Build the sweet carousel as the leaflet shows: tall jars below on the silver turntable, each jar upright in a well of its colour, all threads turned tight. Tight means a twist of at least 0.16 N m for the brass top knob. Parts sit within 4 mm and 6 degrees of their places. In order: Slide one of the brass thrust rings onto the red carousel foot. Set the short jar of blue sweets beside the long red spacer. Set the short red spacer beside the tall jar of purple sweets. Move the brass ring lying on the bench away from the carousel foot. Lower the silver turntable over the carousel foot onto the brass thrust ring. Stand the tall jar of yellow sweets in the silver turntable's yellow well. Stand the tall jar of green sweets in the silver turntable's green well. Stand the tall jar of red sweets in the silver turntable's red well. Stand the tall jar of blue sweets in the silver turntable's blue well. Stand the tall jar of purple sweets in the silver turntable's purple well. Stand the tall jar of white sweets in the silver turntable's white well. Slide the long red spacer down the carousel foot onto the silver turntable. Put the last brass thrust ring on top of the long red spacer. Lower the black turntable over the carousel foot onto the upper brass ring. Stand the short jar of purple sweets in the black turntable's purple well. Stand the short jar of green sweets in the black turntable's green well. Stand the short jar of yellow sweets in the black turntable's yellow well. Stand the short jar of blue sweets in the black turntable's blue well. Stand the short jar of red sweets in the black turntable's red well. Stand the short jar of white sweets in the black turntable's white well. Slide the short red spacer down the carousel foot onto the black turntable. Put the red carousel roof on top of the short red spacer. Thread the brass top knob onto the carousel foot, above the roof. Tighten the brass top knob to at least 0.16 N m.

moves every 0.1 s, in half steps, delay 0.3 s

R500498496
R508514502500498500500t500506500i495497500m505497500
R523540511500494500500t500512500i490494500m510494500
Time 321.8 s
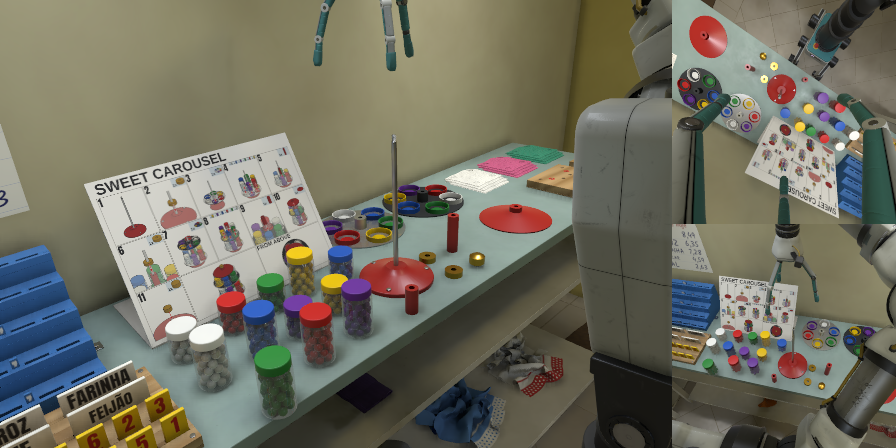C524 R515525472500600500427500432175t500404700i583548700m417548700e602471471

R538574523500490500500t500512500i490494500m510494500
R550602533500488500500t500511500i491495500m509495500
R556622536500486500500t500511500i490495500m510495500
R560630536500484500500t500511500i490495500m510495500
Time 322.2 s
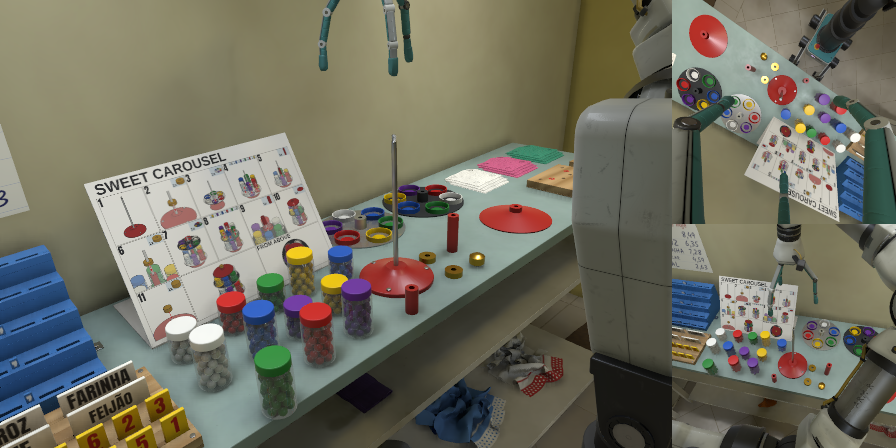C524 R516529473500600500428500430161t500413700i575543700m425543700e604471472

R560632536500484500500t500511500i491495500m509495500
R560632536500484500500t500511500i491494500m509494500e562584555
R558632535500484500500t500511500i491494500m509494500
R558632535500484500500t500511500i490494500m510494500
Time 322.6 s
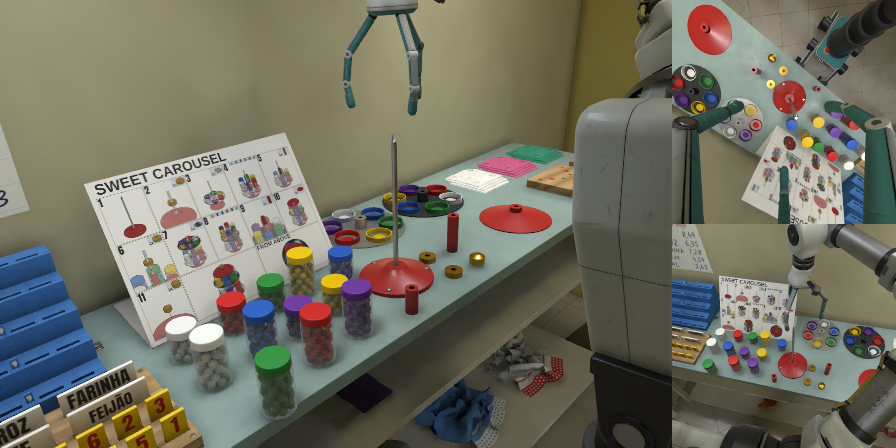C524 R525548479500600500434500425134t500427700i563537700m437537700e613479480

R557632534502484501500t500511500i490494500m510494500
R555632533502484501500t500511500i490494500m510494500e554590535
R549632528503486499500t500511500i490494500m510494500e542588532
R540634524501490498500t500512500i490494500m510494500e533580527
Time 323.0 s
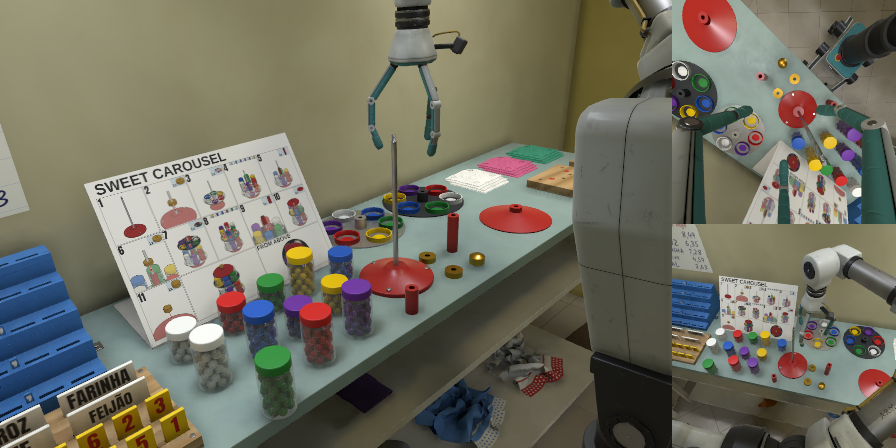C524 R534569485500600500441500420106t500441700i552530700m448530700e622492487

R528632516t500512500i490494500m510494500e524572523
R518628509500496500500t500512500i489494500m511494500e514574522
R512626503t500501500i495498500m505498500e507574521
R506624501t500512498i486492497m514492497e498566519
